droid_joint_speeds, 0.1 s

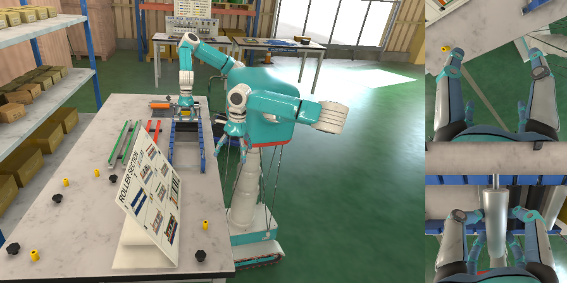R joints 117 38 -100 108 -66 65 48, 379 -50 987, 0 0 -100, -81 -58 0, 49, tips 0 -31 122, 31 0 122, 0 31 123, -31 0 122. L joints 96 116 -78 133 -65 92 -41, 275 421 1066, 0 0 -100, 21 -98 0, 126, tips 0 73 123, 73 0 123, 0 -73 123, -73 0 123. Torso joints 423. Base. Camera 586 1228 1586, -24 -84 -49, -97 24 6

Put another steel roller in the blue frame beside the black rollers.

[-0.14, -0.23, -0.15, -0.07, -0.20, -0.21, 0.13, 0.73, 0.000, 0.000, 0.000, 0.000, 0.000, 0.000, 0.000, 0.000, 0.000, 0.000, 0.000, 0.000, 0.00, 0.01, 0.00, 0.00, 0.00, 0.00, -0.01, 0.00, 0.000, 0.000, 0.000, 0.000, 0.000, 0.000, 0.000, 0.000, 0.000, 0.000, 0.000, 0.000, -0.001, 0.000, 0.000, 0.00]
